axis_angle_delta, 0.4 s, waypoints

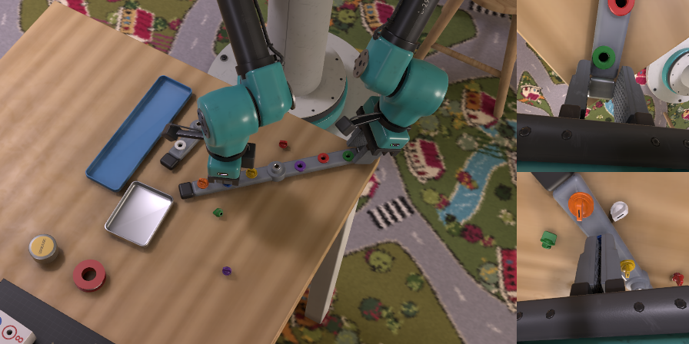R 764 -75 37, 0 0 -100, -100 -1 0, 3. L 667 159 22, 15 -37 -92, -93 -37 0, 27. Camera 1473 47 1301, -50 -5 -87, -13 99 2

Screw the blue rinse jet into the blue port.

right position: 0.0 0.0 0.0; rotation: 0.00 0.00 -1.00 48.6; gripper: 0.0
left position: 0.0 0.1 0.0; rotation: -0.49 -0.16 0.86 0.6; gripper: 0.0
